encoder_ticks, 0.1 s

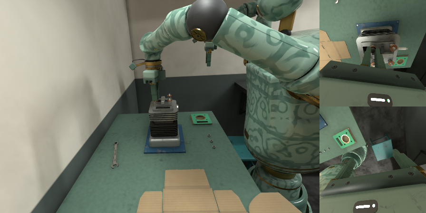R joints 31 142 -18 126 161 -86 35, 301 -411 297, 0 0 -100, 0 -100 0, 110. L joints 132 4 -123 73 -75 89 19, 541 23 225, 0 0 -100, -15 -99 0, 12. Torso joints 280. Base. Camera 380 678 458, 20 -90 -38, -98 -19 -6
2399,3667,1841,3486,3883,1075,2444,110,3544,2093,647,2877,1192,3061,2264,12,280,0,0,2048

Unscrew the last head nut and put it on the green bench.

2396,3665,1841,3486,3880,1077,2445,110,3553,2083,626,2873,1218,3049,2570,0,282,0,0,2048
